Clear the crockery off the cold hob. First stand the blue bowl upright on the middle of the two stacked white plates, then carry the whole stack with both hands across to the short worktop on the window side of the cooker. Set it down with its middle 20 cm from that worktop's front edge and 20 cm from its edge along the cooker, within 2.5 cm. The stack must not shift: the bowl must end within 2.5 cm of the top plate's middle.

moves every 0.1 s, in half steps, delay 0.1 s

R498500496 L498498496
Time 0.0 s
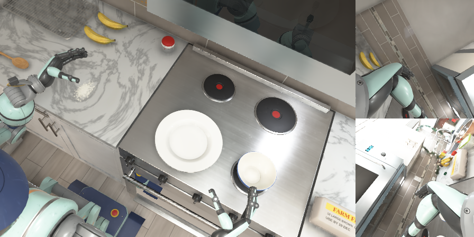C561 R557693298493484598600502507096t515488623i521606624m504606625r487607622e510780241 L437697401599486498498504400096t515512623i521394624m504394625r487393622e354779375

R498496496 L498494496
R498486496e503486505 L499486498e501490497
R498474496e502474504 L499474498e500478496
R498462496e502462504 L498462496e499466498
R500456496e506456503 L498454496e503458501
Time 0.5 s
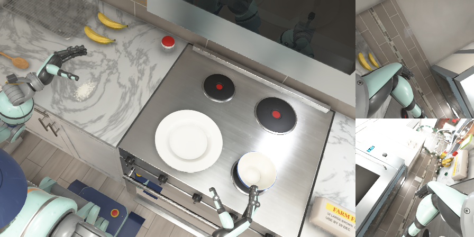C561 R556687298493484598600503507096t515488623i521606624m504606625r487607622e511775241 L437692401599486498498504400096t515512623i521394624m504394625r487393622e354774376

R500450496e509450504 L498446496e506454506
R498452496e508452502 L498450496e505456504
R498456496e506456503 L500456496e502460499
R498458496e503458505 L498458496e501462497
R500460496e500460504 L498460496e497464495
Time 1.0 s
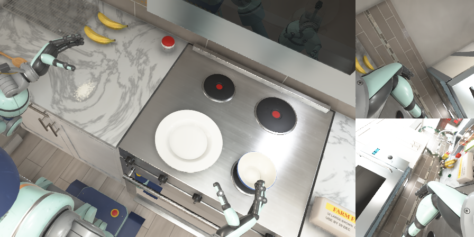C561 R557675298493484598600503507096t515488623i521606624m504606625r487607622e512762241 L437678401599486498498504400096t515512623i521394624m504394625r487393622e355761377

R500460496e500460504 L499460498e497464495
R498460496e500460504 L499458498e500462496
R498456496e505456504 L498454496e502460499
R498456496e505456504 L500456496e502460499
R500458496e502458504 L500460496e498462496
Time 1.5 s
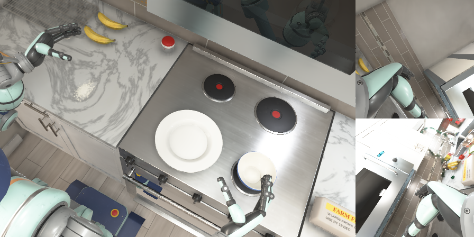C561 R557663298493484598600503507096t515488623i521606624m504606625r487607622e512750240 L437667401599486498498504400096t515512623i521394624m504394625r487393622e355749377

R500460496e500460504 L498460496e498462496
R498462496e500460504 L498460496e500464496
R498460496e501460506 L498458496e501462497
R498462496e501460506 L498460496e500462496
R500468496e497466506 L498466496e495468491
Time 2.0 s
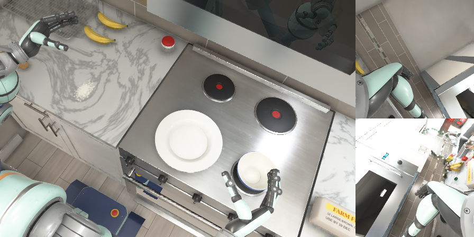C561 R557652298493484598600503507096t515488623i521606624m504606625r487607622e512739241 L437656401599486498498504400096t515512623i521394624m504394625r487393622e355738376

R499478494e494476506 L498478496e494478489
hold
hold
hold
hold
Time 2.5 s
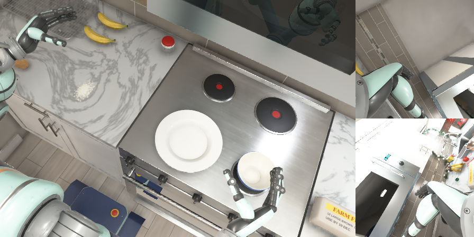C561 R557650298493484598600503507096t515488623i521606624m504606625r487607622e510737241 L437654401599486498498504400096t515512623i521394624m504394625r487393622e354736375

hold
R502506499495500496500t500501500i500499500m500499500r500499500 L507506496505502502500t500499500i500501500m500501500r500502500
R505518502492500489500t500504501i500496501m500495500r500495500 L518520495512502505500t500496501i500504501m500505500r500505500
R511532503487498484500t500508501i500493501m500492500r500492500 L527534495518504509500t500492501i500507501m500508500r500508500
R514540506483498482500t500510501i500491501m500490500r500490500 L536542495523506513500t500490501i500509501m500510500r500509500
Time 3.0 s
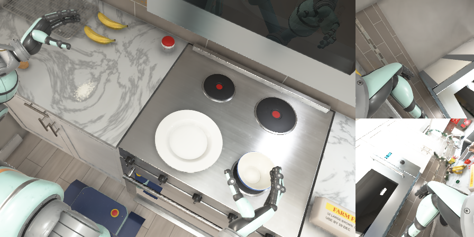C561 R558654299492491599600496508094t515492624i521601625m504602625r488602622e508738240 L440659400599490495496512401094t515508624i521399625m504399625r488398622e351738372

R518548509479498477500t500511500i500490500m500489500r500490500 L542552494526506515500t500489500i500510500m500511500r500510500
R517552511477498474500t500510500i500490500m500489500r500490500 L546558494529506516500t500490500i500510500m500511500r500511500
R519554510477498474500t500510500i500489500m500489500r500489500 L548560493531506515500t500490500i500511500m500511500r500511500e478496501
R519554510477498474500t500511500i500489500m500489500r500489500 L550560492531508515500t500489500i500511500m500511500r500511500
R517556511475500475500t500511500i500489500m500489500r500489500 L550562492529508516500t500489500i500511500m500511500r500511500
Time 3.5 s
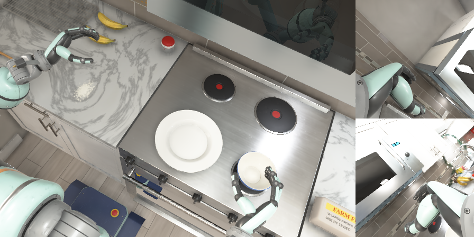C561 R563670303490515598596474513060t515509624i521584626m504584625r488584622e503741237 L454676399599507488486538409060t515491624i521416626m504416625r488415622e345739370

R517556511475500475500t500511500i500489500m500489500r500489500 L548560493530506518500t500489500i500511500m500511500r500511500
R517556511477498474500t500503500i500498500m500499500r500495500 L548560493530506518500t500490500i500507500m500507500r500510500
R519554510477498474500t501516498i500491499m500495499r500495500 L550560492531508515500t500496500i500505500m500505500r500505500
R518556513477498474500t500499500i500497500m500497500r500498500 L552560491531508515500t500498500i500504500m500504500r500503500
R518556513477498474500t500501500r500498500 L550560492530508518500t500501500i500501500m500501500
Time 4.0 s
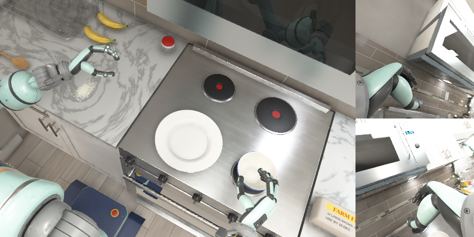C561 R569687307496539592586455523033t516524624i521571625m504574625r488574622e499742234 L468694397595527486472559424036t515479624i521428626m504428625r488428622e344737373

R516556512475498475500t500507499i500495499m500498500 L550560492530508518500t500492499i500505499m500502499
R516556512474498473500t500501500i500501500m500499500 L549560490529506516500t500499500i500501500m500501500
R516556514476498472500 L551560489529506516500t500498500i500502500
R516556514477498474500 L551560489531508515500t500501500i500499500
R516558514477498474500i500501500 L551560489532508517500i500499500
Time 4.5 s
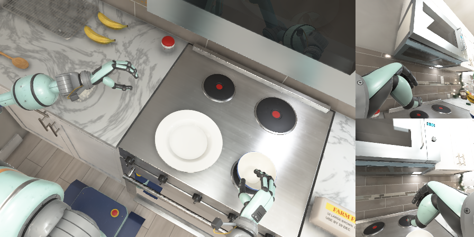C561 R574705311506559580572442537035t515523624i521572625m504572625r488573622e497742231 L482713396589545490457573446031t515476624i521431625m504430625r488429622e350733378

R516556514477498474500 L549562490530508518500
R516556512477500474500t500499500 L549562490529508516500
R516558512477500474500 L551562489529506516500
R516558514475498475500 L550560487532506517500
R515556515475498475500 L550560487532508517500
